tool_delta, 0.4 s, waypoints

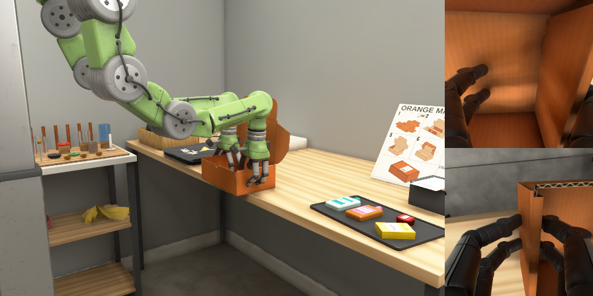R 95 354 1134, -5 99 11, -50 -12 86, 3, tips 19 -1 142, 18 18 143, -18 18 143, -18 -1 143. L 14 369 1320, -4 100 7, -51 -8 86, 79, tips 18 48 146, 18 -47 147, -18 -48 147, -18 48 147. Base. Camera 1211, 0 21 98, 100 1 0

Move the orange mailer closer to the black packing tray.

R498504499500501500497t500518488i500474488m500474488r500531478 L511520497509501500495t501500500i500506500m500508500r500501500 B500500501
